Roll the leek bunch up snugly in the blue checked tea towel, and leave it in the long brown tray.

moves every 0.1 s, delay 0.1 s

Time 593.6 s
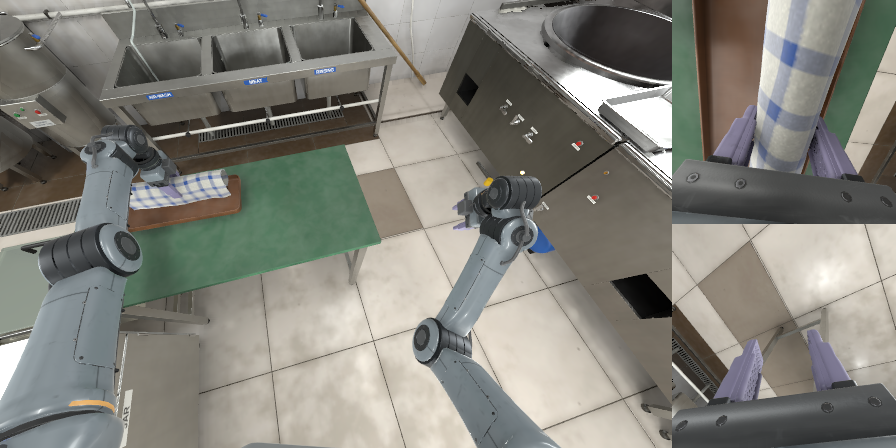C563 R591648329502597526493526404050e558641246 L366659364498600503479497598055e400591281

L500510499501500500500
L501515496500500500500
L502518491498500499500
L503516487498500499500
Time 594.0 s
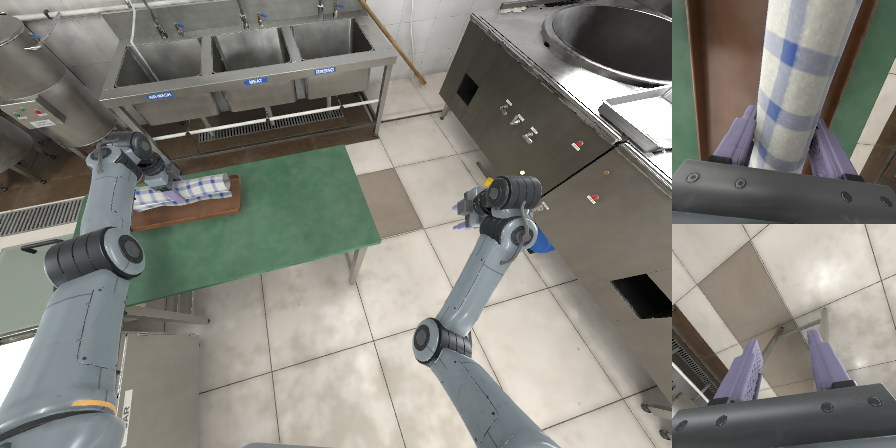C563 R591648329502597526493526404050e558641246 L367665362499600502479498598055e400594280

L503512485498500499500
L502510484
L502509486
L502507490
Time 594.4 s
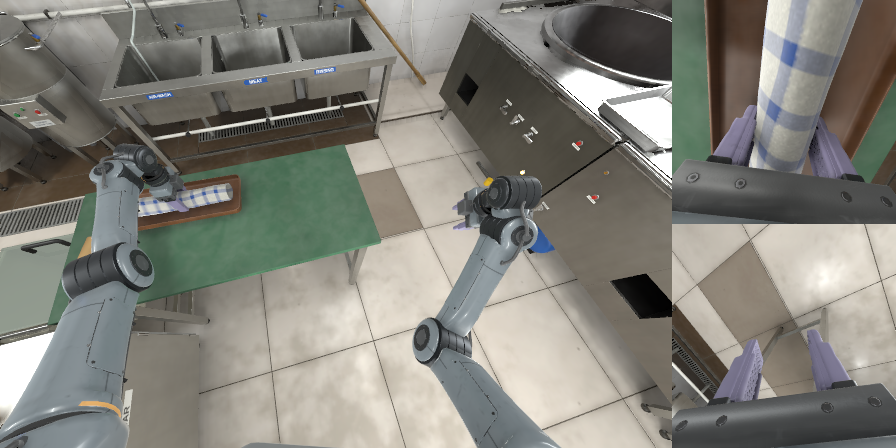C563 R591648329502597526493526404050e558641246 L368670356500600500479500598055e399605275

L501505494499500500519
L500503498
L500501500500500500500
hold
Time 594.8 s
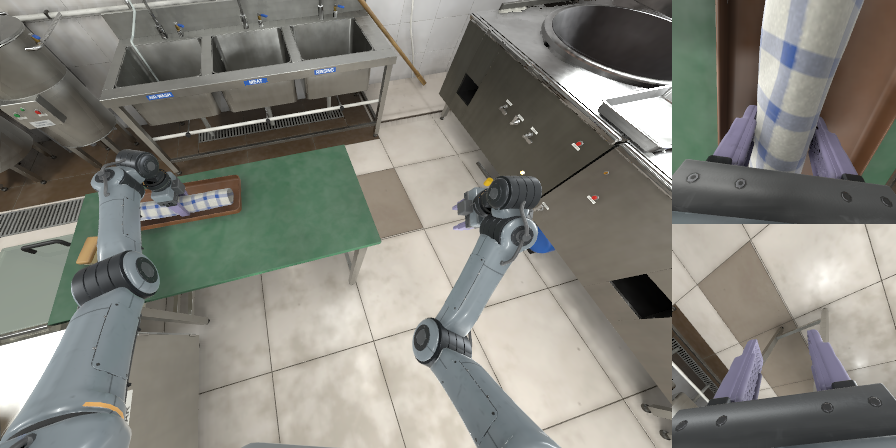C563 R591648329502597526493526404050e558641246 L368672354500600500479500598055e399607274

hold
hold
hold
hold
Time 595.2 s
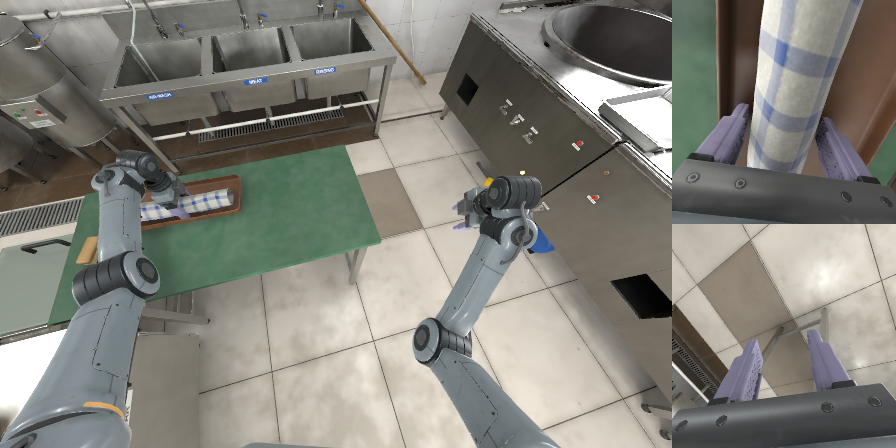C563 R591648329502597526493526404050e558641246 L368672354500600500479500598074e399607274

hold
hold
hold
L500495500
L500488500
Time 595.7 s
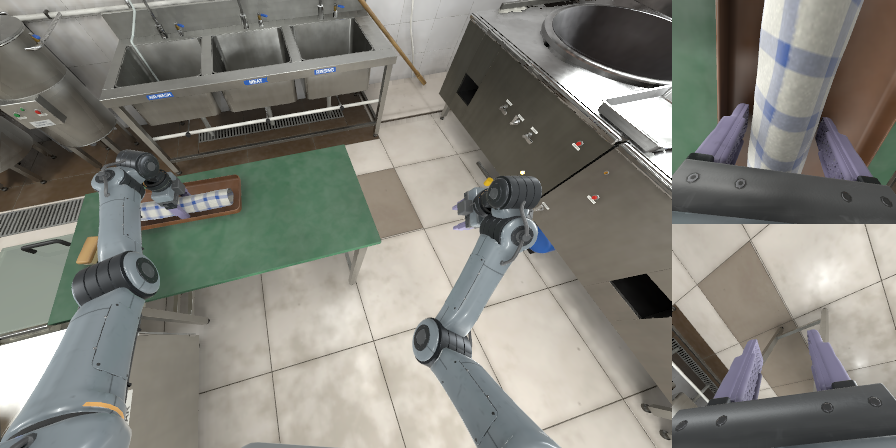C563 R591648329502597526493526404050e558641246 L368671354500600500479500598074e399607274

L500479500
L500472500500500500520e505501502
L502468499501500500500
L506468495502500501500
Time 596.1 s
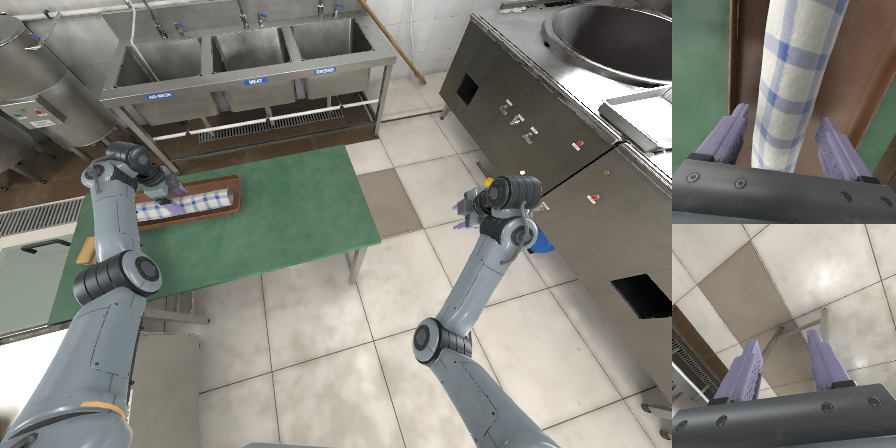C563 R591648329502597526493526404050e558641246 L368661354500600501479499598074e402608274

L513472487506500503500
L519478478510500505500
L523486471512500506500
L524490468513500506500
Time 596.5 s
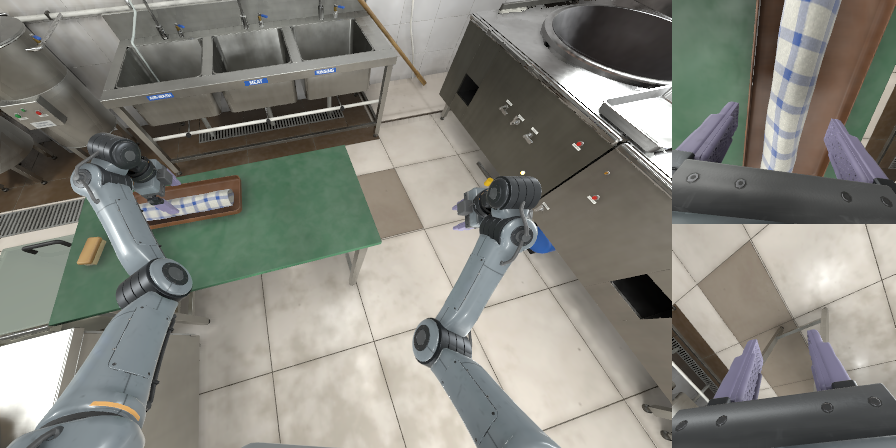C563 R591648329502597526493526404050e558641246 L376649346493599515480484597094e419623271

L525491467514500507500e553536475
L526490467514500507500e547535466
L524491471512500506500e537527468
L517493480509500504500
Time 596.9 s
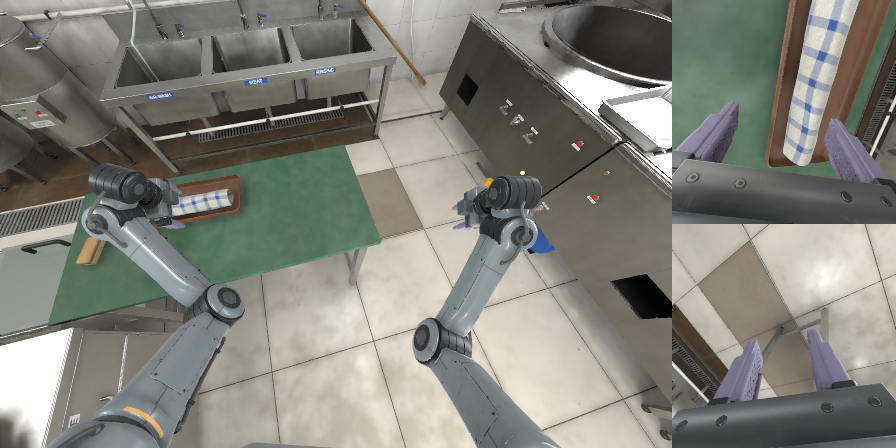C563 R591648329502597526493526404050e558641246 L385645333484593533482464592094e440637258

L510495490505500502500
L504497498502500501500
hold
hold
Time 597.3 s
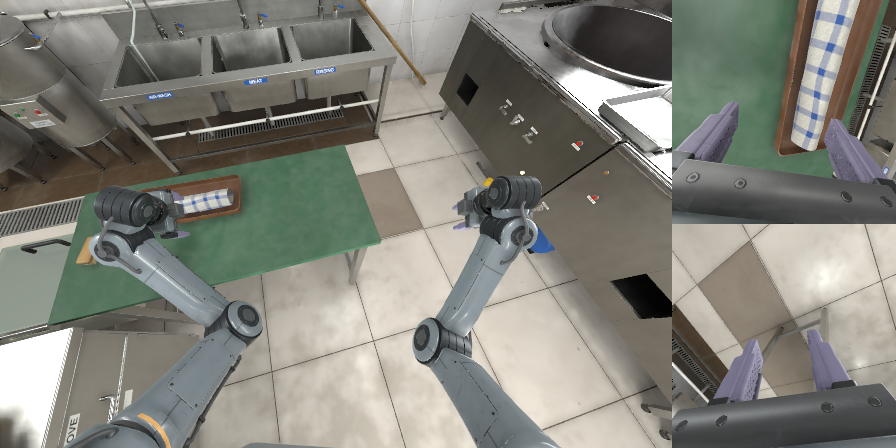C563 R591648329502597526493526404050e558641246 L389643329481590540483457589094e444639255

L500501500
hold
L500500500
hold
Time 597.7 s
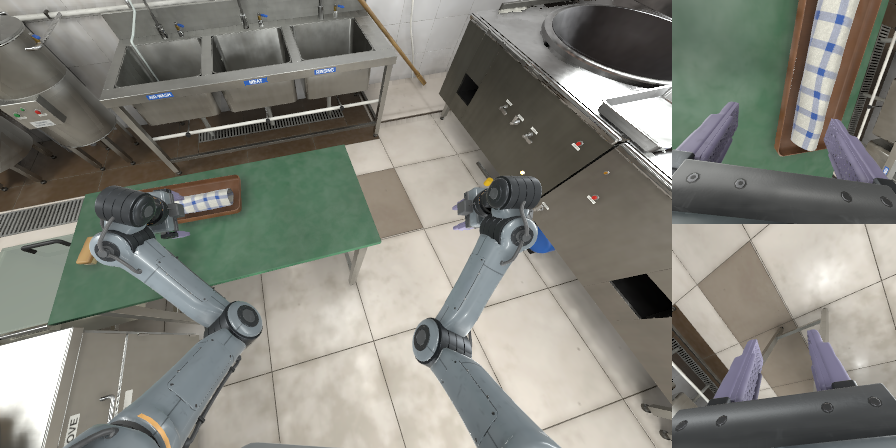C563 R591648329502597526493526404050e558641246 L389644329481590539483458589094e444639255

hold
hold
hold
hold
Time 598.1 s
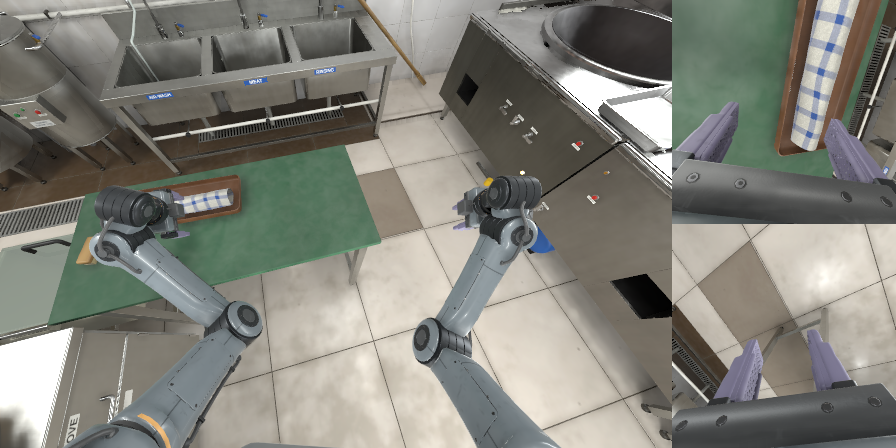C563 R591648329502597526493526404050e558641246 L389643329481590539483457589094e444639255

hold
hold
hold
hold
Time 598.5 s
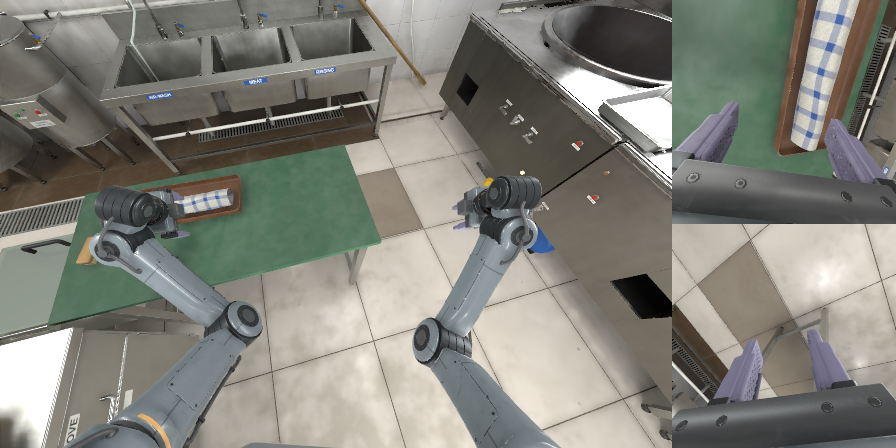C563 R591648329502597526493526404050e558641246 L389643329481590539483457589094e444639255

done
